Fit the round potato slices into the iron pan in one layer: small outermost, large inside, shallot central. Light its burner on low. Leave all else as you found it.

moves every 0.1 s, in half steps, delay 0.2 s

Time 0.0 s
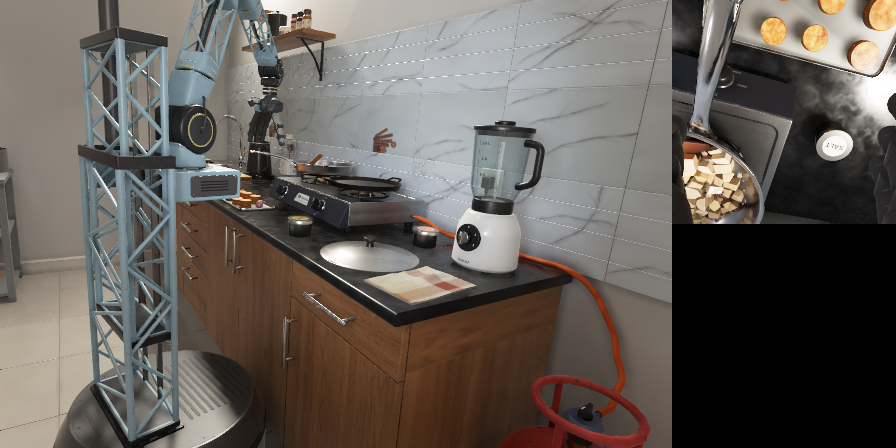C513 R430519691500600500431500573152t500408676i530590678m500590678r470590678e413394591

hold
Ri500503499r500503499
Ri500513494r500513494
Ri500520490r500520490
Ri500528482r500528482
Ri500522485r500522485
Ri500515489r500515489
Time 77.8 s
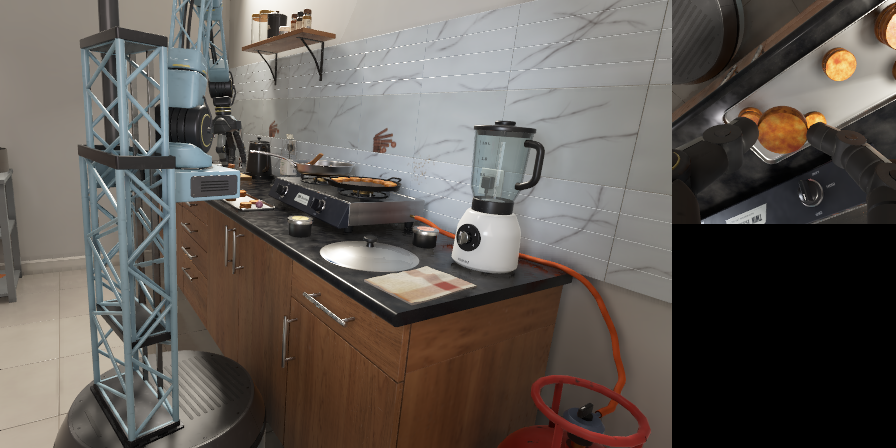C513 R397538660511599501512498599039t500467676i530601674m500529677r470600674e394390582

R595404462500520500500
R615424462500520500500
R625438461501522497500
R634454461501524497500
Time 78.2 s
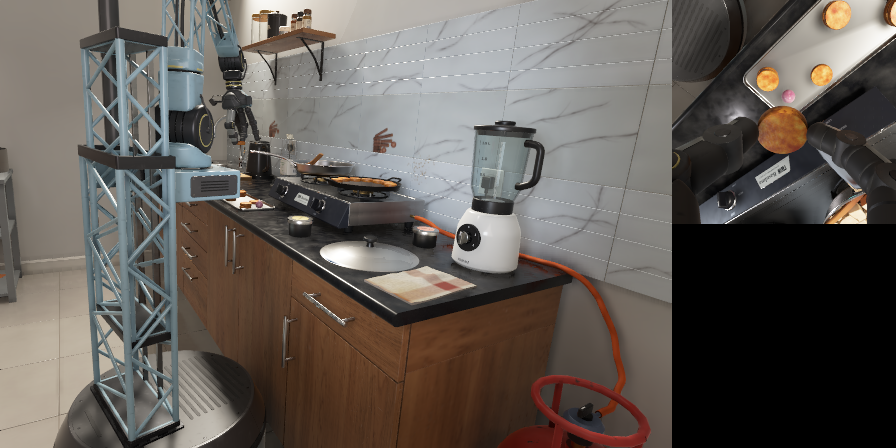C513 R411517653511599501525496597039t500467676i530601674m500529677r470600674e394386558

R637468462501524497500
R641480460501524497500
R641488460503522496500
R642496460503522496500
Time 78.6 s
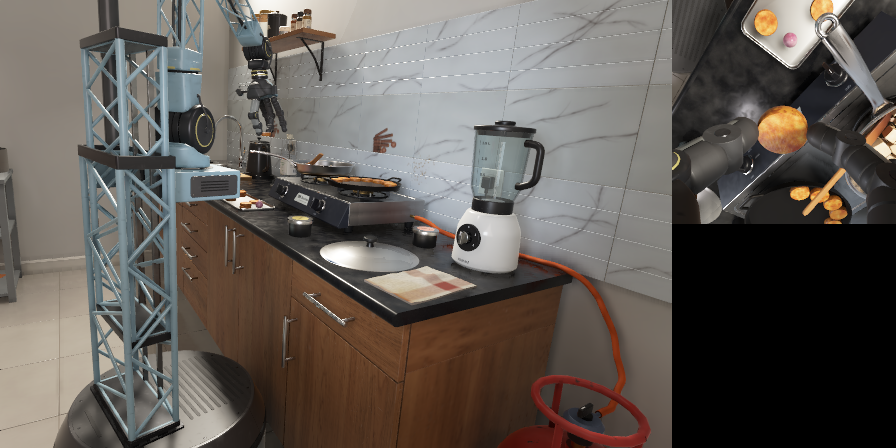C513 R436508646511599501540494592039t500467676i530601674m500529677r470600674e395385549

R641500460502524495500
R643508461500524496500
R641512462500524496500
R642516460503524496500
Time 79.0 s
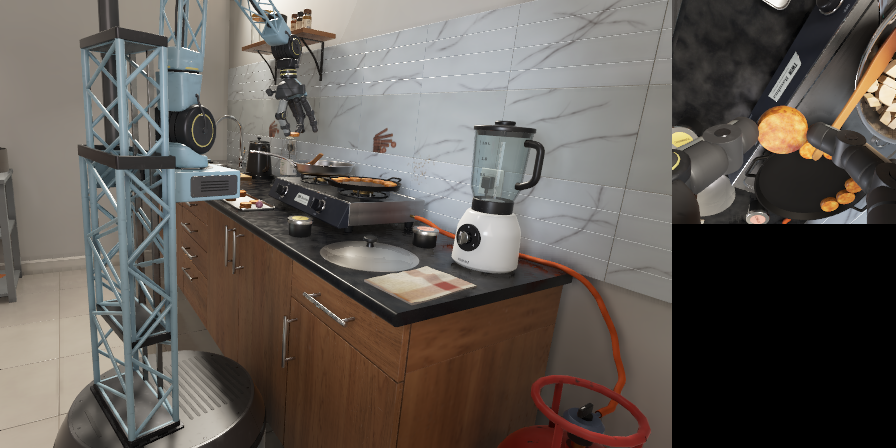C513 R463507638512599502554492584039t500467676i530601674m500529677r470600674e397385552

R641518460503522496500
R640522459502522495500
R640524463502520495500
R639530461500520496500e560520571
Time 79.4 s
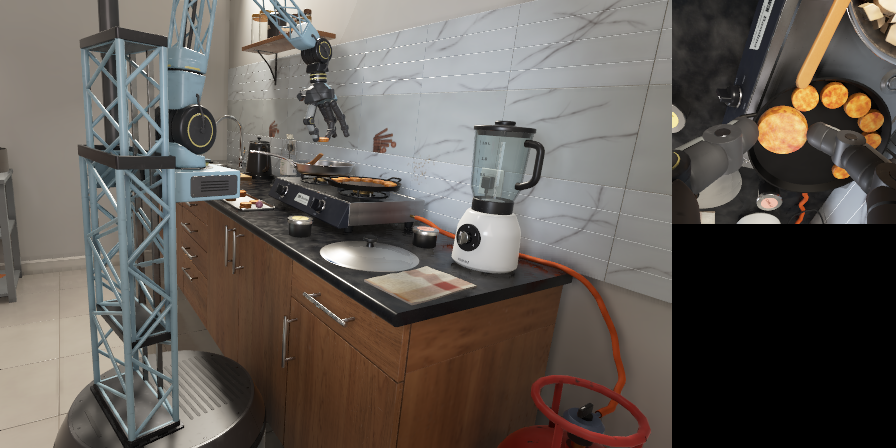C513 R491510630513599501566490575039t500467676i530601674m500529677r470600674e404386562

R639532461500520496500e568524574
R637540462500518496500e575530571
R632548462502516495500e583536565
R625560461502514495500
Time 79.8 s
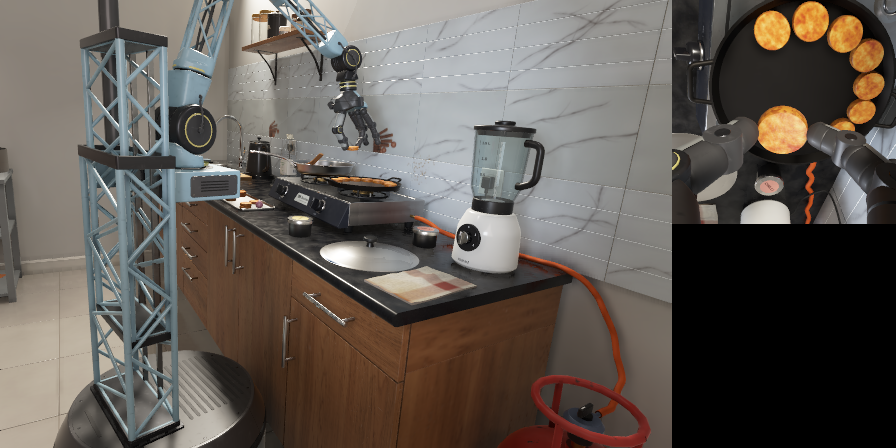C513 R518515623515599500575489565039t500467676i530601674m500529677r470600674e417390575

R614570466503512496500
R587576474501510497500
R562576482501508497500
R532564492
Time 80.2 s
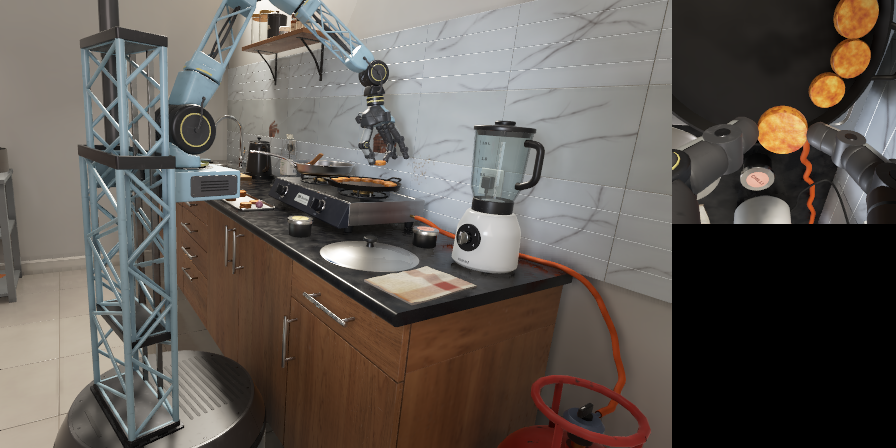C513 R541527616516599500581487557039t500467676i530601674m500529677r470600674e434398587

R515548495
R505528497
hold
hold
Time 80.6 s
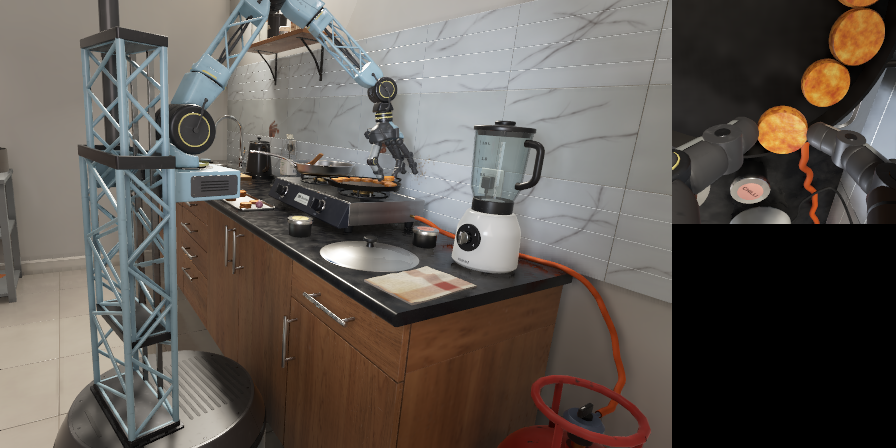C513 R547538614517599499582487555039t500467676i530601674m500529677r470600674e444404592

hold
R504504505496500502500
R511508508495500504500
hold
R505504502499500503500
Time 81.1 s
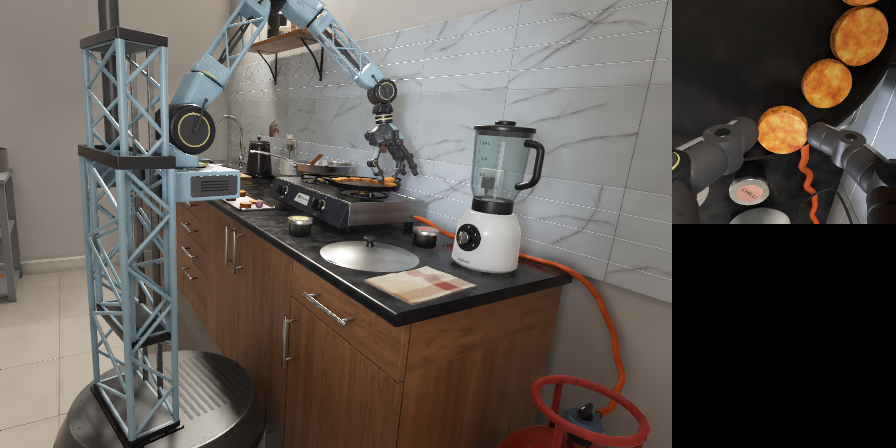C513 R548539615517599499582487555039t500467676i530601674m500529677r470600674e445405593

hold
hold
R498500501
hold
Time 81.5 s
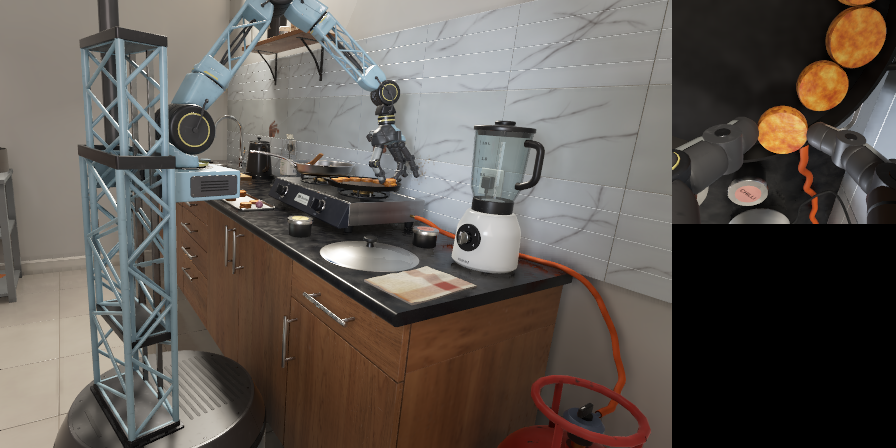C513 R549540616515599497583489555039t500467676i530601674m500529677r470600674e447407595

hold
R500498500
hold
hold
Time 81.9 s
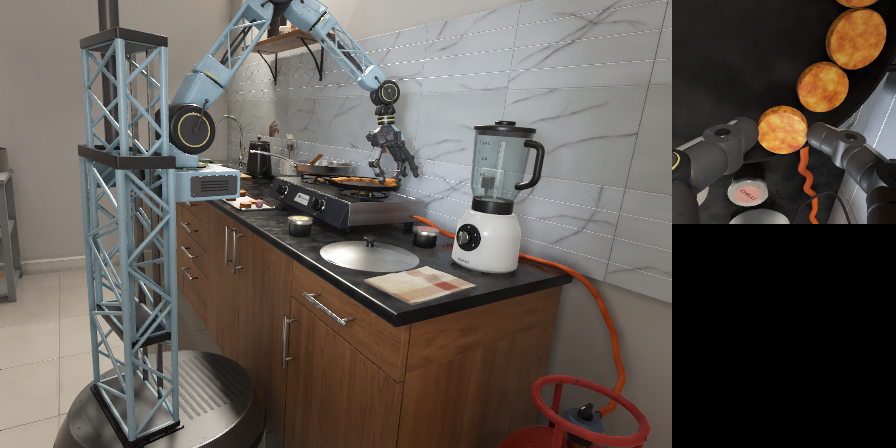C513 R549540616515599497583489555039t500467676i530601674m500529677r470600674e447407595

hold
R500512500t500504499m500495499
R500522500t500501500m500498500
R500520500t500499500m500501500
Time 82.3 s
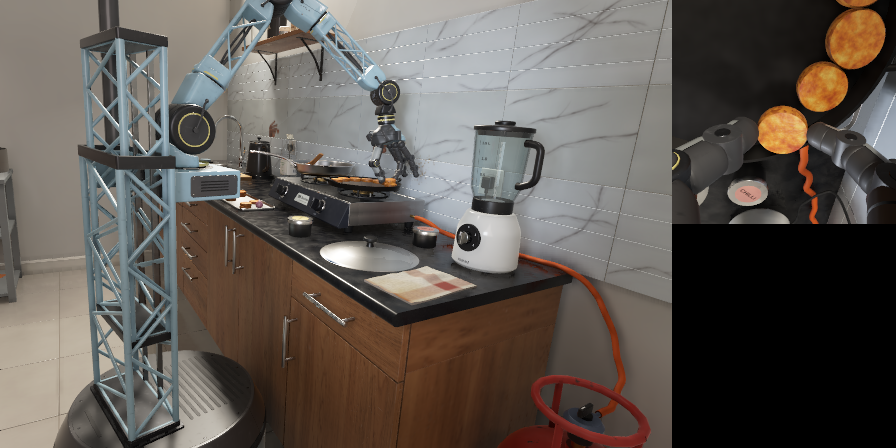C513 R549540616515599497583489555039t500467676i530601674m500529677r470600674e447407595

hold
R500500500t500499500m500501500
Rt500497500i500508495m500504500r500508496
Rt500493500i500515490m500508500r500515491
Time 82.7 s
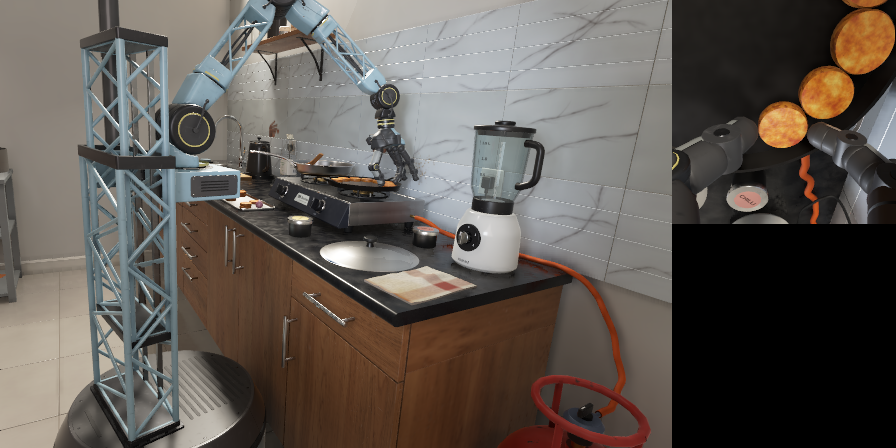C513 R549543616514599497583489555040t500466676i530601674m500530677r470600674e448408596

Ri500516489r500516490
Ri500515490r500515489
Ri500510492r500511491
Ri500507494r500508494
